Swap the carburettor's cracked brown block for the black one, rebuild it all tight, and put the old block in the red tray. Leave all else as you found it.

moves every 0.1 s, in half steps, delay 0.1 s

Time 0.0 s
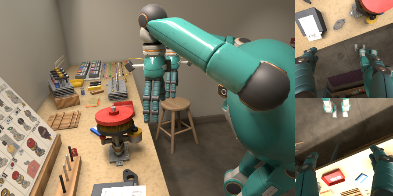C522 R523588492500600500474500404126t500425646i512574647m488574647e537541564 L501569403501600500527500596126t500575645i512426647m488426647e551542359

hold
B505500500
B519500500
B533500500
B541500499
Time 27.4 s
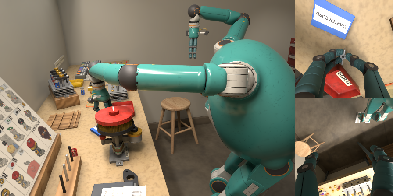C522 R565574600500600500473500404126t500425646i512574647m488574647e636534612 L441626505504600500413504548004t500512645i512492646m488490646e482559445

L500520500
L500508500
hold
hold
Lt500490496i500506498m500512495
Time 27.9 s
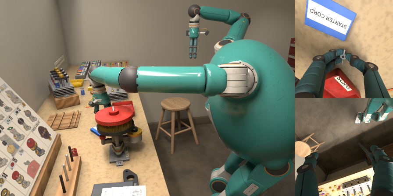C522 R565574600500600500473500404126t500425646i512574647m488574647e636534612 L441628505504600500412503548004t500512645i512492646m488489646e482560445

Lt500497499i500502500m500504499
L500504500t500501500i500499500m500499500
Lt500502500i500498500m500498500
Lt500504500i500496500m500497499
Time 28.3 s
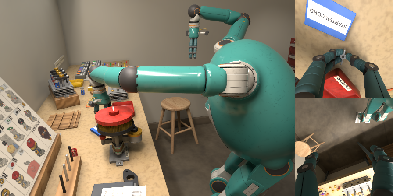C522 R565574600500600500473500404126t500425646i512574647m488574647e636534612 L441628505504600500412503548007t500513645i512491646m488487647e482560445

L502500500t500505500i500495500m500496499
L501490498t500515500i500483500m500488499
L500478498t500526501i500473500m500479500
L500460500t500518500i500480500m500483500
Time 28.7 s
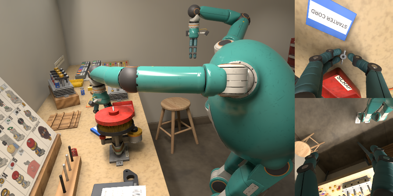C522 R565574600500600500473500404126t500425646i512574647m488574647e636534612 L441626505504600500412503548031t500526645i512478646m488477646e482559444

L500442500t500509500i500489500m500490500
L502424500t500501500m500497500
L503412495t500499500
L509412477500494500500t500499500
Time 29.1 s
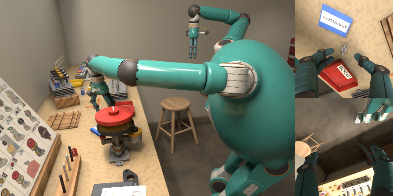C522 R565574600500600500473500404126t500425646i512574647m488574647e636534612 L441611505504600500412503548051t500535645i512467646m488467646e483551444

L515418453500486500500
L523426430500480500500
L530432414498476500500
L533440405498474500500e521458404
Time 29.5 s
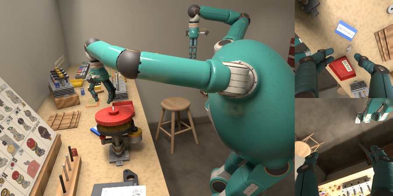C522 R565574600500600500473500404126t500425646i512574647m488574647e636534612 L446594491503600500406502535051t500535645i512467646m488467646e485542428

L535444402498474500500e527462404
L534450398498472500500e535470404
L534456398498472500500
L535462396498472499500
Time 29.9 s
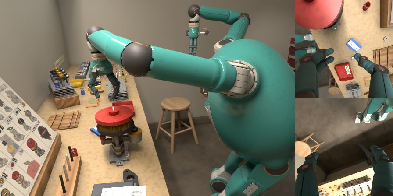C522 R565574600500600500473500404126t500425646i512574647m488574647e636534612 L453583469501600500401501515051t500535645i512467646m488467646e493535406

L535462396498472500500
L532470401498472500500
L529480412498474500500
L524490432498480500500
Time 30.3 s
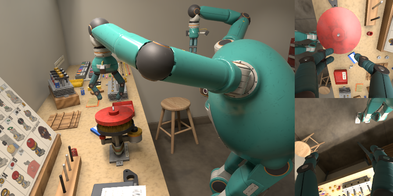C522 R565574600500600500473500404126t500425646i512574647m488574647e636534612 L461576447500600499400500494051t500535645i512467646m488467646e504534388

L516498450500486498500
L510506473500492498500
L503510489
hold
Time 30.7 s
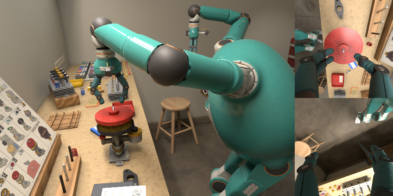C522 R565574600500600500473500404126t500425646i512574647m488574647e636534612 L463577440501600499401500487051t500535645i512467646m488467646e508534383

L500502498
hold
hold
L500516500
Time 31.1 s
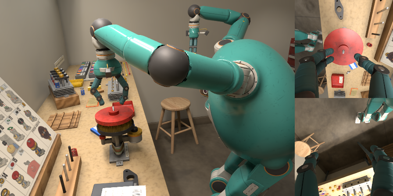C522 R565574600500600500473500404126t500425646i512574647m488574647e636534612 L463577440501600499401501487051t500535645i512467646m488467646e508535383

L500530500
L500534498
L500530500
L500522500
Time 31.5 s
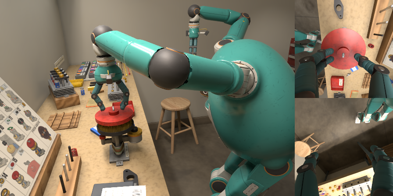C522 R565574600500600500473500404126t500425646i512574647m488574647e636534612 L463584440501600499401501487051t500535645i512467646m488467646e509536382

L500514500
L500506500
hold
hold
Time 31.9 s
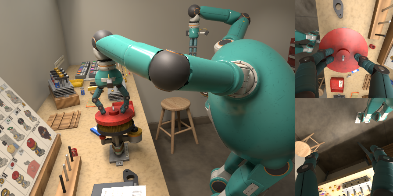C522 R565574600500600500473500404126t500425646i512574647m488574647e636534612 L463586440501600499401501487051t500535645i512467646m488467646e509537381

Lt500492500i500508500m500508500
Lt500488500i500512500m500512500
Lt500488500i500512500m500512500
Lt500488500i500512500m500512500
Lt500497500i500502500m500502500
